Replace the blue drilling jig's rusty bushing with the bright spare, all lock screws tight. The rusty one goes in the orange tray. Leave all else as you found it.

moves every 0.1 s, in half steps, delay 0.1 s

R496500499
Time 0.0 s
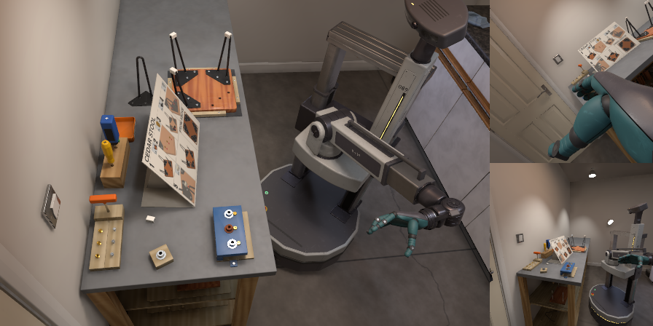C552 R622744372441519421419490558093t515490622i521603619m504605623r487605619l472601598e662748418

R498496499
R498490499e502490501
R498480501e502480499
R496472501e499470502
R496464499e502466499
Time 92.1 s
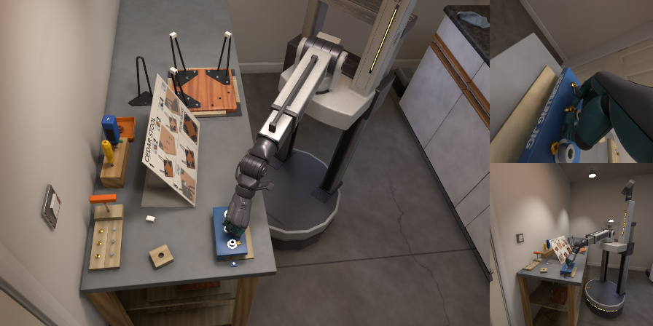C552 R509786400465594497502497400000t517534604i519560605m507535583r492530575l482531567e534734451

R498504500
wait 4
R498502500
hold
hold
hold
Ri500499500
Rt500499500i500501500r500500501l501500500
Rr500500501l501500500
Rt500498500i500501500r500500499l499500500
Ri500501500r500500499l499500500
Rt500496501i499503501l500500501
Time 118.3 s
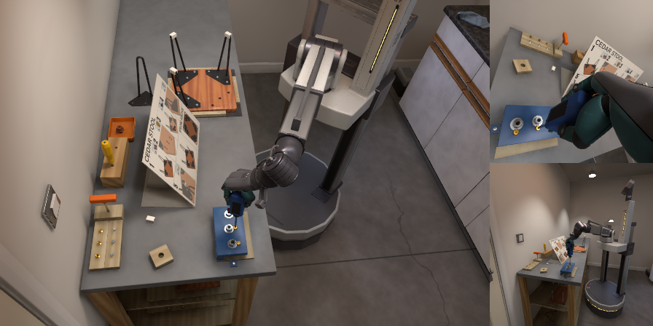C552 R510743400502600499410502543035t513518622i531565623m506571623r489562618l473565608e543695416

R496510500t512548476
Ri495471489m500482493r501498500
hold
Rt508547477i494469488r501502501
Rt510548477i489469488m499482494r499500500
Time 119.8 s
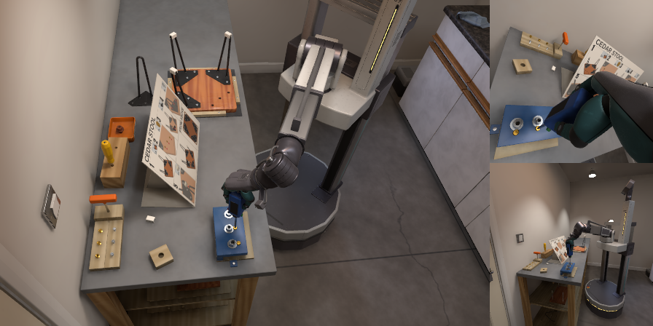C552 R510743400502600499410502543036t520520622i524570623m505570623r488560619l473565608e543696416

R498508500t503546478i494468488r501501500
R498510500
Rm500483494r501499500
Ri495468489r500496499
hold
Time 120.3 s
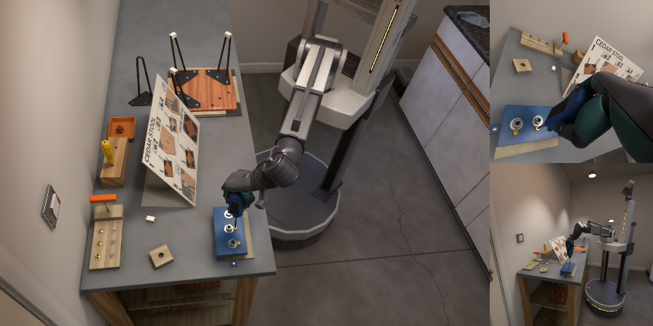C552 R510743401502600499410502543036t518520622i525570623m505571623r488561619l473565608e543696416

R496510500i496469489r501499499
R496512500i498471490
R498510502t517548477m499481493r501494498
Rt521548477r501491497
Rt523548476i501478493
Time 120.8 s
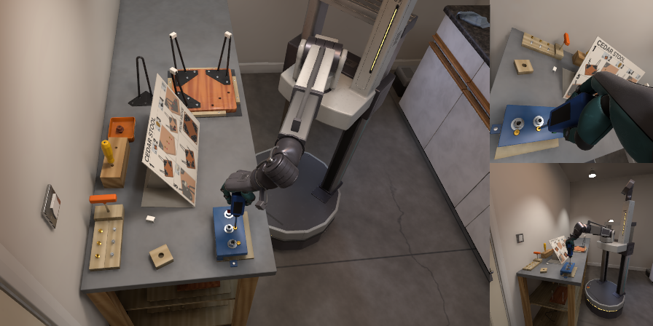C552 R510744400502600499409502542036t504519621i519567622m507572623r488564619l473565608e543696416

hold
Rt525549475m498481493
Ri499476492
hold
R496508500502496498500
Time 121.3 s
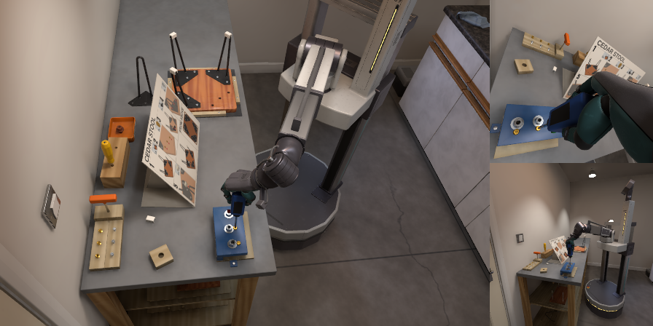C552 R510744400502600499409502541036t506519621i521567623m507573623r488563619l473565608e543696416

R496508500502486498500
R496508500500478500500
R496508498500472500500
R496506498500468500500t519549475r501496499
R496506498500468500500
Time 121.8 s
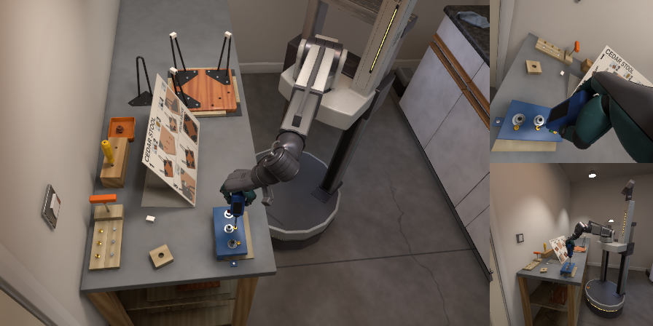C552 R510744400502600500403502523036t513519622i520569623m505572623r488560618l473565608e544696421

R496502498502470500500t514547476i500472491r500501500
R496496498502476500500r500505501
R496488498500488500500t508545478
R496474500
R488456501t505544478r500503501
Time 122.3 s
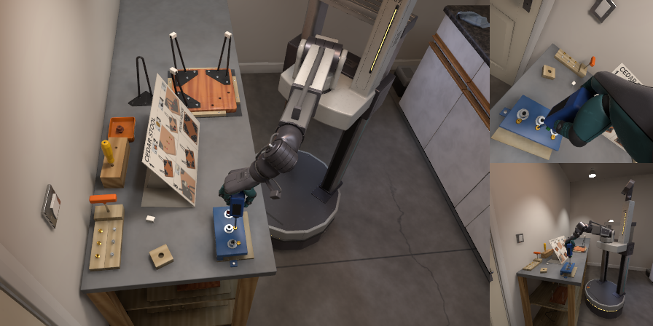C552 R510743400503600501400503497035t523521622i516571623m504571623r488558618l473565608e544696428

R476438505498502502500t499544477i504470491m501483494
R453420509496502504500t498545477m501484495r500499500
R433428510498502504500
R418442505498500506500m500484494r499500500
R412446503496500506500t499545477m499482493r499502500
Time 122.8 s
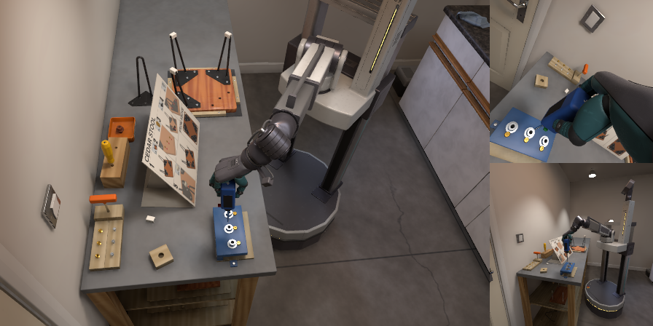C552 R501730401501600499400501498035t524521622i521571623m505571624r488559619l473565608e537685428

R408446502496500506500
R406446504496500506500
R403450506496500508500t501545477r501496499
R403452508496500508500
R403454512496500508500
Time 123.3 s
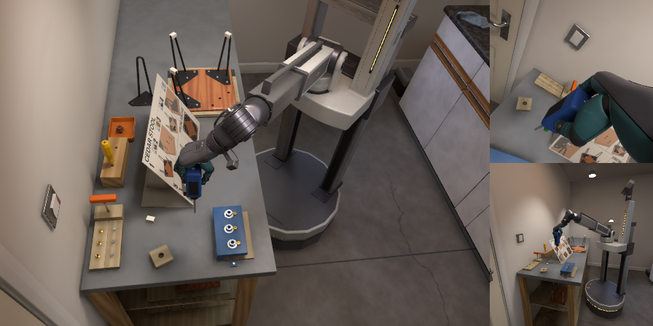C552 R476716401496600496400496497036t523521622i522571623m505572623r487560618l473565608e517674429

R403458516496500508500t501545477r500502501
R404460524496498508500t501545477i498470490r499504501
R404464530498498506500
R405468540498500506500
R407474550i504472492m501486495r501498499
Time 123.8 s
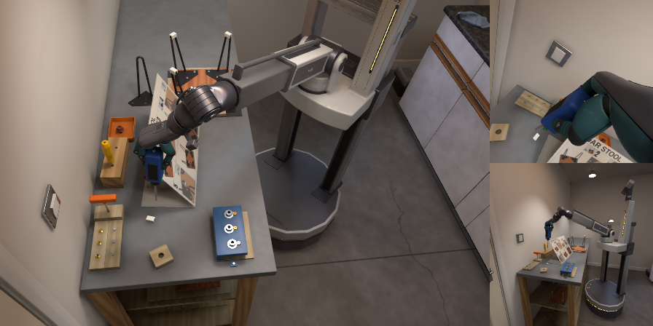C552 R450705406490599493401490496034t527521622i516571623m503569623r487561619l473565608e496666434

R414482561
R422492569r501496499
R429502578502500498500i501470491
R437510584504500496500
R444518591504500494500t496544478r499503501
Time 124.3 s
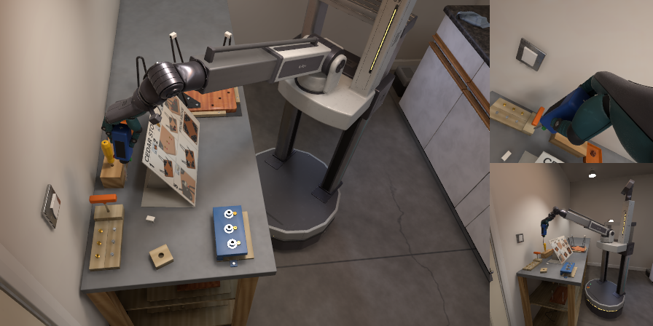C552 R427702423490599492401490497034t529522622i520571623m504569623r488557618l473565608e477663448

R450524591506498492500
R456530590506498492500
R460536590506498492500
R464540590505498490500
R465544588505498490500t495544478r500499500
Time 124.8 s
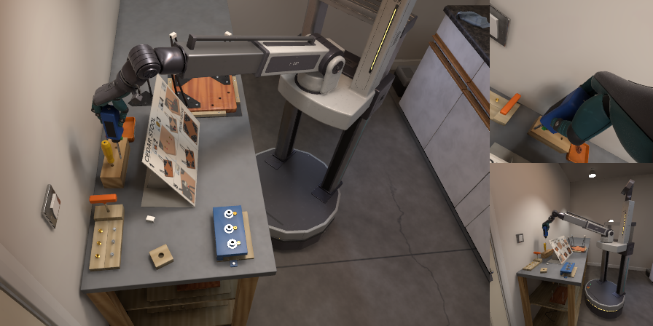C552 R414710448497600498400497494034t529522622i519571623m504569623r487560618l473565608e463668468

R463548586504498492500
R459550582504498494500
R455554575504498496500r500502500
R452556567
R455546553502500502500
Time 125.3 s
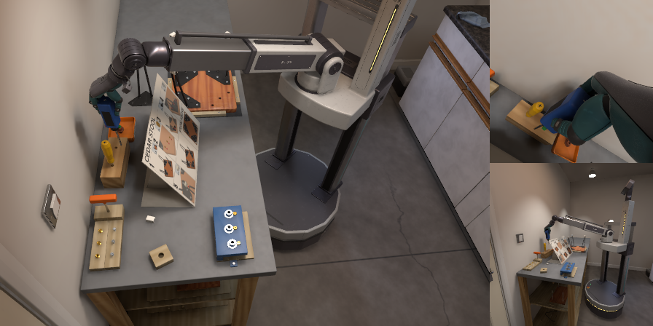C552 R404724471504600501400504492034t528522622i519571623m504569623r487560618l473565608e451678487

R462538538502500504500m501485494r501496499
R479530519
R492524507
Rr500502501
R500500500
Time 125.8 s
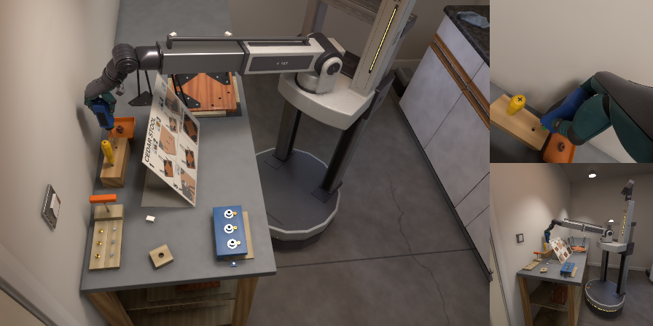C552 R396734480502600502400502492034t528522622i519571623m505569623r488557618l473565608e445688494

Rr499504501
hold
hold
Rt495544478r500497499
R502498498
hold
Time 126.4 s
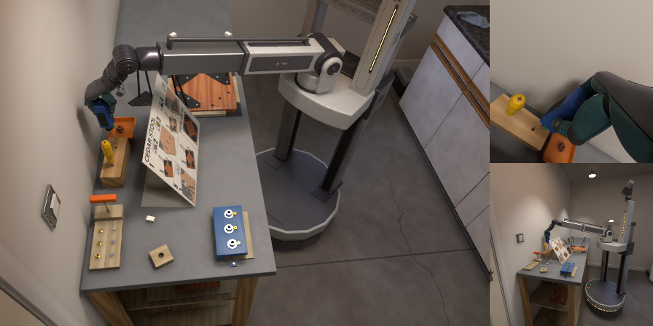C552 R396735480502600502400502492034t528522622i519571623m505569623r487561619l473565608e445688494

Rr500501500
R500498498
hold
Rm501484494r500498500
R502500500500500502500
R502504502
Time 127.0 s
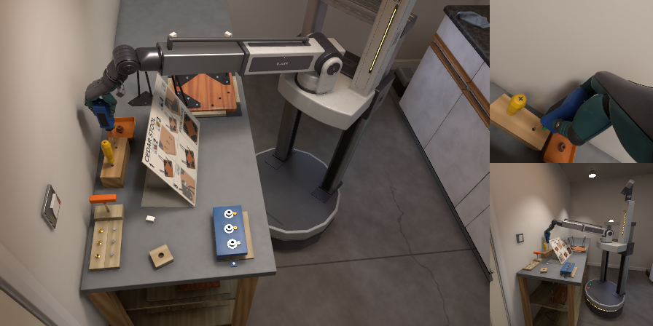C552 R396735479502600502400502492034t527522622i519571623m505570623r488560618l473565608e445688494

R504508502500500504500r500504501
R506512502500500506500
R506516502
R502516502500500502500t497544478r500498499
R500520500
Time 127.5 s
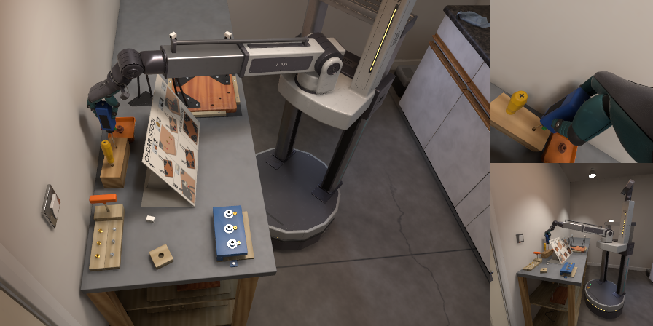C552 R397738480498600502400499492034t527521622i519571623m506570623r488562619l473565608e448692495

R500526500r500496499
R500536498
R500548500
R500546500r500503501
R500536500
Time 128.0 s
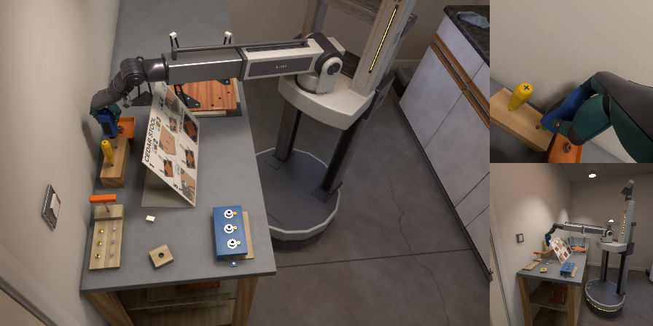C552 R397747480498600502400498492034t527521622i519571623m506570623r488558618l473565608e448700495

R500524498
R500516498
R500508498r500499500
hold
R500498500
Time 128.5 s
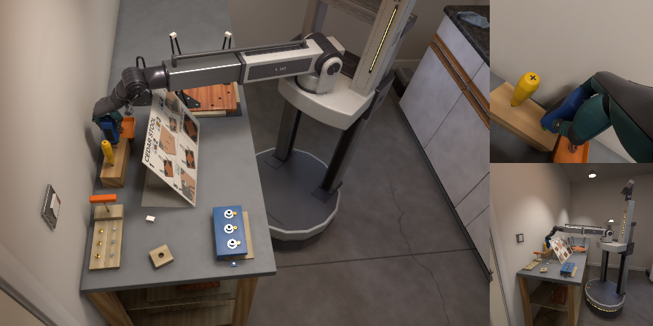C552 R397754480498600502400498492034t527521622i519571623m506570623r488561619l473565608e448706495

Rr500502500
hold
R500500498t498524493i500484497m500492498r500501500
Rt499500500i500499500m500499500r500498500
Rt500499500i500501500m500501500r500499500l500501500
hold
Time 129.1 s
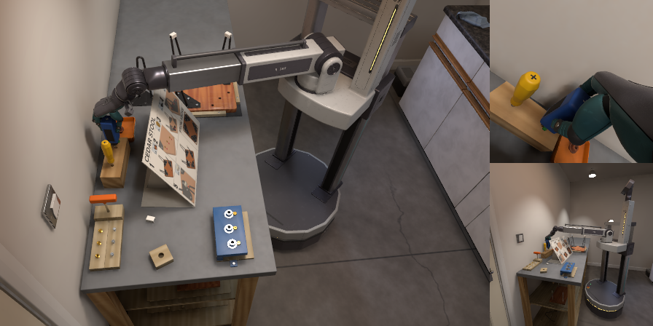C552 R397755480498600502400498492036t527520622i519572623m506570623r488561619l473565608e448706495

Ri500501500m500501500r500502500l500502500
R500498500t500501500i500501500m500501500r500502500l500502500
Rt500497499i500505499m500505499r500506500l500506500
Rt494494499i501508499m499509499r500511500l501509500
Rt491493500i501509500m499510500r500514501l500512499
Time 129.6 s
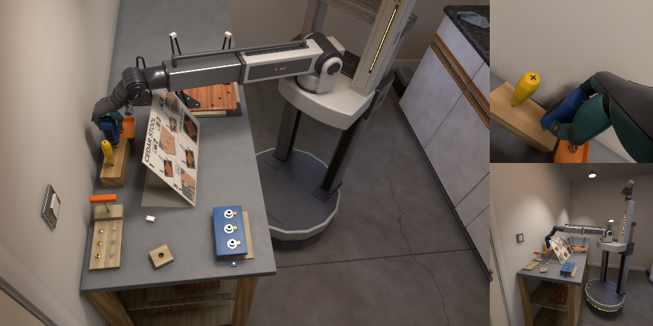C552 R397754480498600502400498492044t527517622i519576623m506575623r488565619l473570608e448706495

Rt491493500i501509500m499510500r500515501l500513498
Rt494493501i501508500m499509500r500516500l499512497
Rr500512500l500509498
Rt498497500i500502500m500502500
Rt499499500l500502499
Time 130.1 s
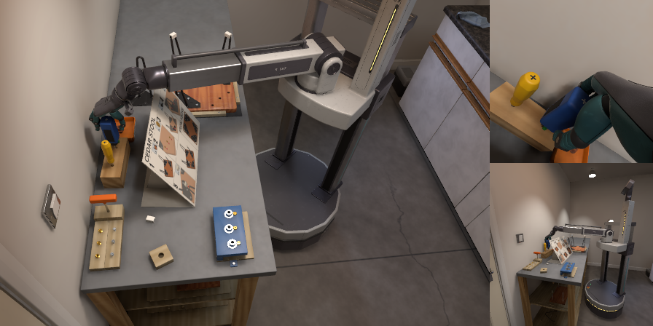C552 R397754480498600502400498492067t516507622i521589623m504589623r487587620l472588605e448706495

R500490500i500499500m500499500
R500472500
R500452500
R500436498
R508428500500500504500
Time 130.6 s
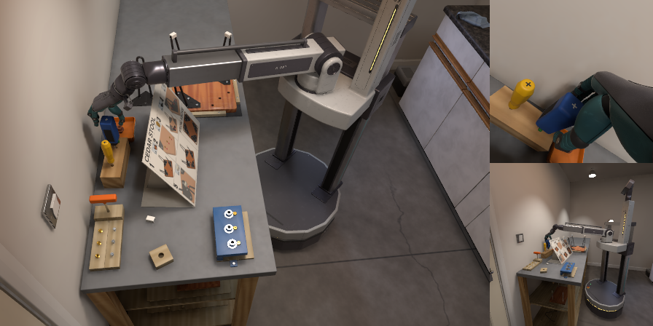C552 R397747480498600502400498492066t515507622i521588623m504588623r487588620l472589604e448701495

R520428507497500510500
R541432517493500518500
R563442524488500525500
R569454526488500529500
R561464522490500525500
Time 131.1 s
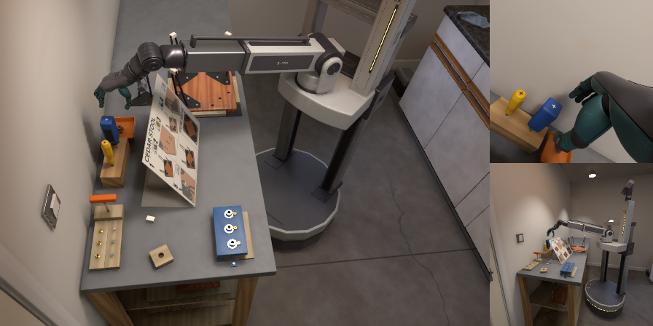C552 R407729484482598495402482493066t515507622i521588623m504588623r487589620l472589604e462690500

R539476514493500516500
R516490505498500506500
hold
R498502498
hold
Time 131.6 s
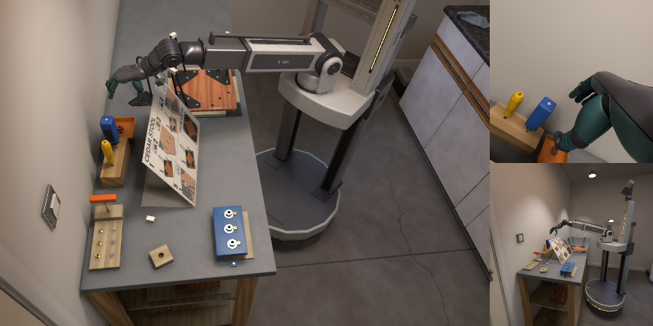C552 R413724487472596492404472494066t515507622i521588623m504588623r487589620l472589604e476690506

hold
hold
hold
hold
hold
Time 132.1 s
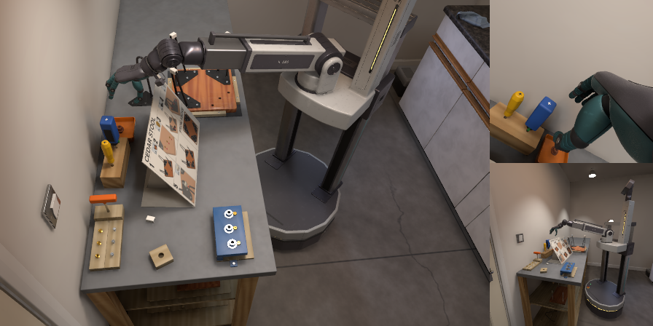C552 R414724487473596492404472494066t515507622i521588623m504588623r487589620l472589604e476690506

hold
hold
hold
hold
hold
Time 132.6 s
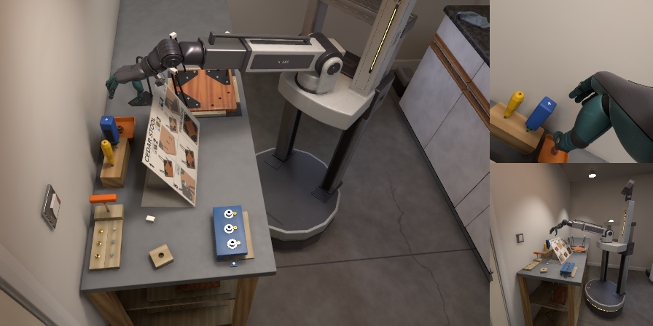C552 R414724487473596492404472494066t515507622i521588623m504588623r487589620l472589604e476690506

done
